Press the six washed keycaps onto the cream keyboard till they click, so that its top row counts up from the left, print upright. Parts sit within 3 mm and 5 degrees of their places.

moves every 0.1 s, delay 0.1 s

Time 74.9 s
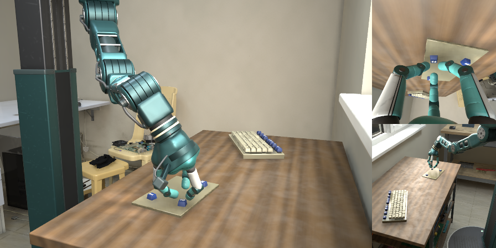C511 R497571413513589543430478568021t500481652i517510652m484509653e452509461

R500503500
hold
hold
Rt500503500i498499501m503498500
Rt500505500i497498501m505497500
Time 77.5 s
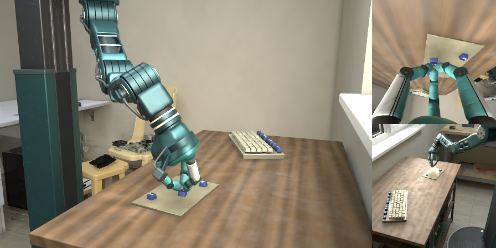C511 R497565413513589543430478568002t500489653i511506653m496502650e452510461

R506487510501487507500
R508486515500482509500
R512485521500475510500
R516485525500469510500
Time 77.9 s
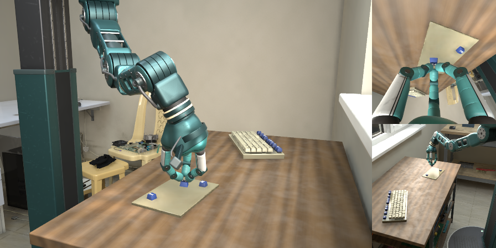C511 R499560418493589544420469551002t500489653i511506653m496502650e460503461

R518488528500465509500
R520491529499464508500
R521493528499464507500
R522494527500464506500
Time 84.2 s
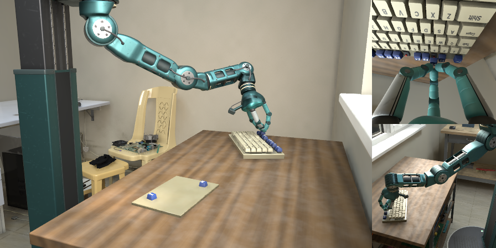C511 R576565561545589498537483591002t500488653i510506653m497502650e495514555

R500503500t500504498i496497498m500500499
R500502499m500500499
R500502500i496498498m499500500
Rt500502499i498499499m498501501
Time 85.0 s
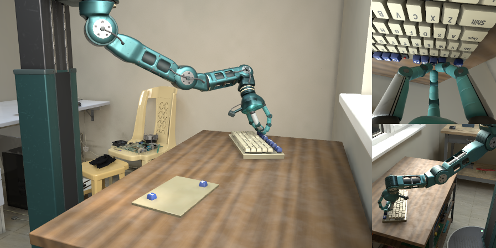C511 R577567561545589498537484592010t500486652i512507652m489506652e495514555

Rm498501500
R500499500
R500498500i502501500
R500498500
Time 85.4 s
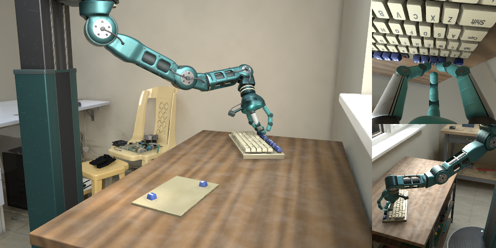C511 R577566561545589498537484592015t500484653i513508652m487508652e495514555

R500498500
Ri499500500
hold
hold
R497500498t500505500i496498500m504498500
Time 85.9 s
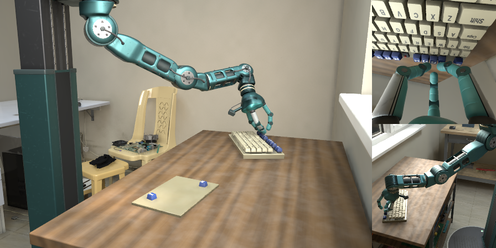C511 R577566561545589498537484592015t500484653i514508652m487508652e495514555

R494499498
Rt500505500i496498500m504498500
R499500499t500505500i496498500m504498500
R500502500t500505500i496498500m504498500
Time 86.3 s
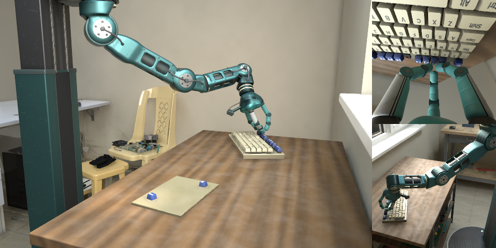C511 R575565560545589498537484592006t500490653i510506652m490506652e494517554

R500504500t500505500i496497500m504497500
R500504500i495497500m505497500
R500503500t500505497i495497497m505497497
R500505500t500509495i490494494m510494494
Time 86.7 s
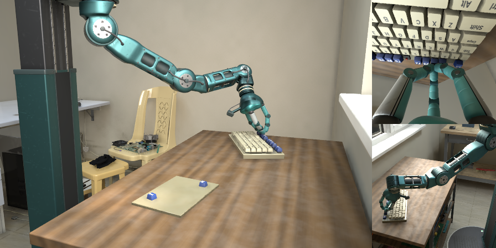C511 R575566560546589498537484592000t500492654i507504654m493504654e494517554

R500506499500500500500t500512494i487492492m514492491
R499506499
R499507500
R499508500
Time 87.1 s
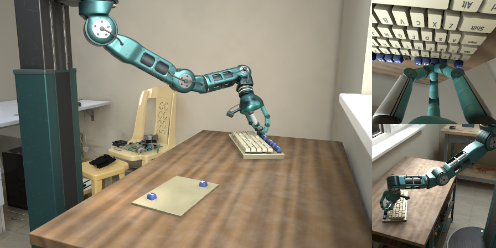C511 R575567560546589498537483592000t500493653i506504653m494504653e493517554

hold
hold
R500506500t500509495i490494493m511494493
R499504500t500500498i498499497m503498497
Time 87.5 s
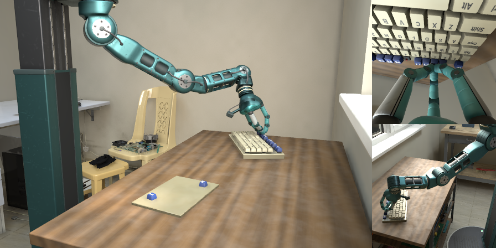C511 R575567560547588498537483592000t500494653i506504653m494504653e493518554

R499501500t500491499i507504499m494504499
R499498500t500488500i510506500m491505500
R499494500t500488501
R500491499t500494501
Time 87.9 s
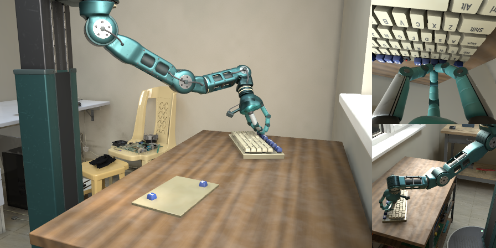C511 R575566560546589498537484592013t500485652i513507651m488507652e493518554

R500494500t500498500
Rm499501500
R500500500
hold
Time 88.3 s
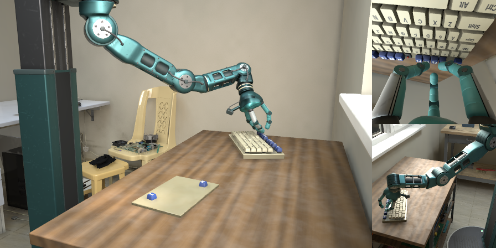C511 R575564560546589498537484592021t500481652i517510652m484509653e493518554

R500499500
R500495500e500495500
R500489500e500489500
R500486500e500486500
R500489500e500489500
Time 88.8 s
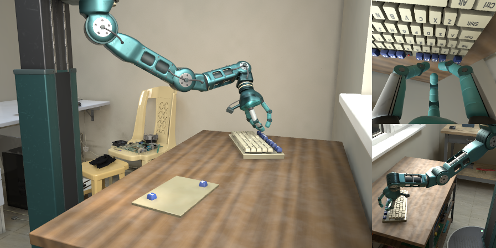C511 R575561560546589498537484592022t500481652i517510652m484509653e494514554

Re500495500
hold
hold
hold
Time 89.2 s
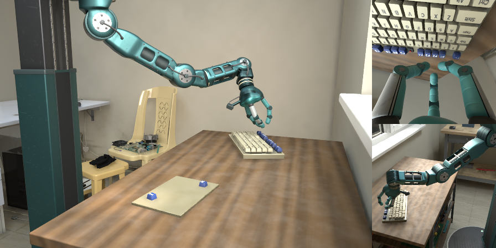C511 R575559560546589498537484592022t500481652i517510652m484509653e494512554

R499497498499502502500
R498495495499505504500
R499494488499511503500
R501495479498518501500
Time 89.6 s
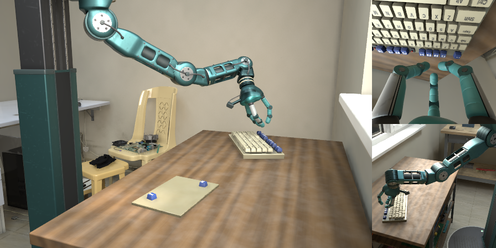C511 R574558559542590494542486590022t500481652i517510652m484509653e496508554

R503497468499525497500
R505499459500530493500
R506501453501533490500
R505501451502533489500
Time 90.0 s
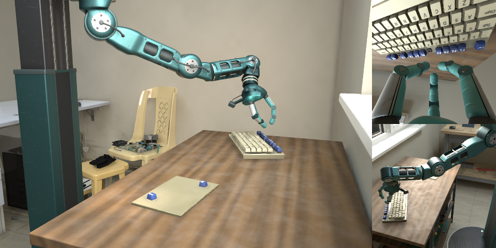C511 R576557543543587477572482567022t500481652i517510652m484509653e501501549

R502502449502534488500
R499501448502534488500
R496501448502534488500
R493502447502534489500
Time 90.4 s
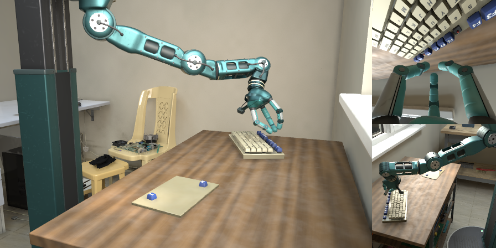C511 R577557521541581458591466524022t500481652i517510652m484509653e504500538

R489502448502534490500
R485502449502534490500
R481503450502535491500
R478502451502535493500
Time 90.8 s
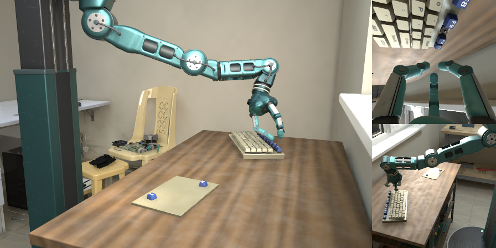C511 R571559498528577443585452477022t500481652i517510652m484509653e504501526

R475501452502535494500
R472502454502536495500
R469503457503536496500
R467502459503535496500
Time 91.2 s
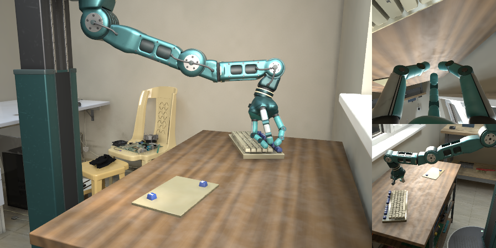C511 R559559478501578437556447436022t500481652i517510652m484509653e503499512

R465502462503535497500
R463502464503536498500
R462501467503536499500
R461502469504535500500
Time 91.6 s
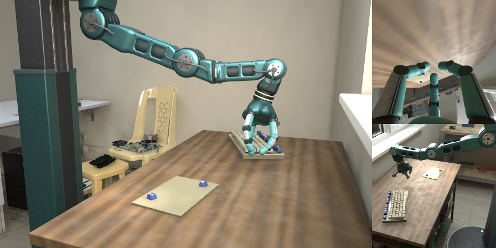C511 R543561462473581448513449415022t500481652i517510652m484509653e498501498

R461501472505535500500
R462501474505536499500
R462501476506536499500
R463502477507535499500
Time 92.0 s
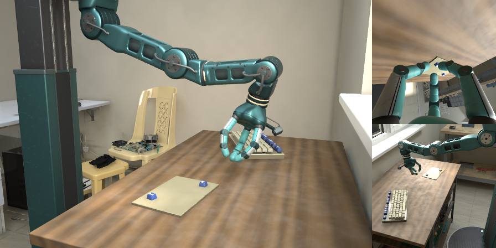C511 R526561450452584475467456417022t500481652i517510652m484509653e490502484

R465503479508533497500
R468505482508531494500
R475507486507525491500
R482509490505519490500
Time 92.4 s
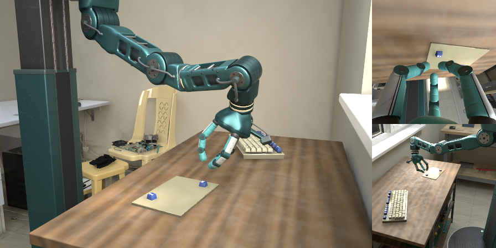C511 R512563443454588508428469438022t500481652i517510652m484509653e477508473

R490508494503511491500
R495506497502506493500
R498503499501502496500
hold
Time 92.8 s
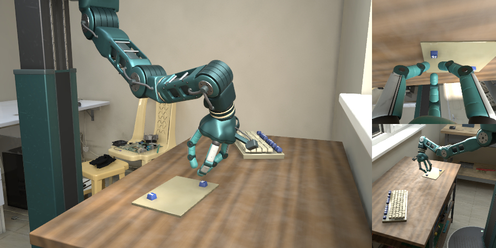C511 R508566441467593519416481448022t500481652i517510652m484509653e470514472

R500501500
hold
hold
hold
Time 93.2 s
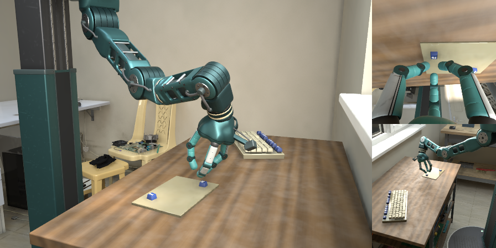C511 R508566441467593519417481448022t500481652i517510652m484509653e470514472

hold
R500502500
R501505499
R501508499500499500500
R500510499
R500509500
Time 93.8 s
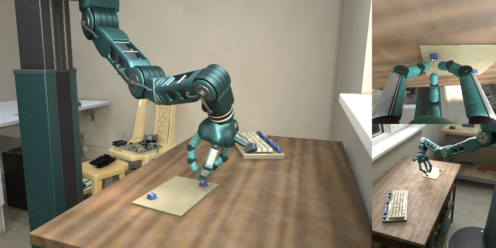C511 R508569440467593519417481447022t500481652i517510652m484509653e471514472

R500507500
hold
hold
Rt500502500i498499500m503498500
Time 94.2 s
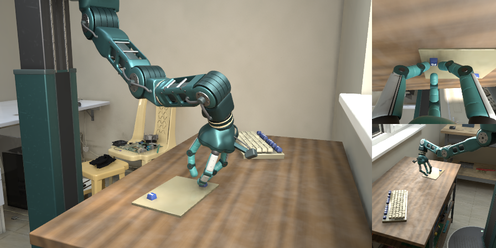C511 R508571440467593518417481447022t500481652i517510652m484509653e471514472

Rt500505500i496498500m505497500
hold
Rt500505500i496498500m505497500
Rt500505500i496498500m505497500
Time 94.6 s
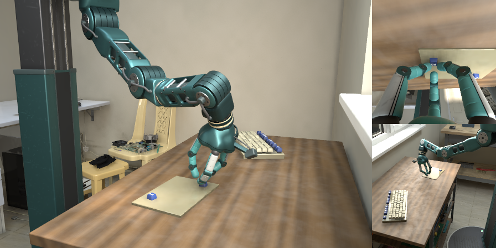C511 R508571440467593518417481447012t500486652i513508652m489506653e471514472

Rt500505500i496498500m505497500
Rt500505500i496498500m505497499
Rt500501500i499500500m503498499
Rt500503498i495497497m504497497
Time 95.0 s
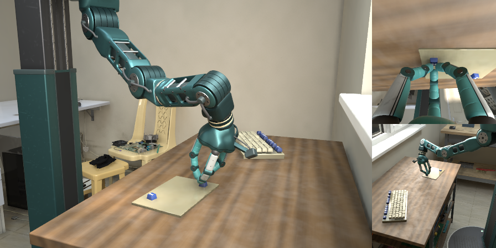C511 R508571440467593518417481447004t500489653i511506653m494504653e471514472

Rt500507496i491495495m508496495
Rt500509495i488493493m510494493
R500498500
R500495500
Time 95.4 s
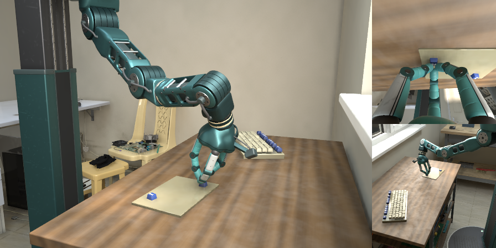C511 R508571440467593518417481447001t500489653i511506653m497502650e471514472

R500492500
R500490500
R500489500
R500489500
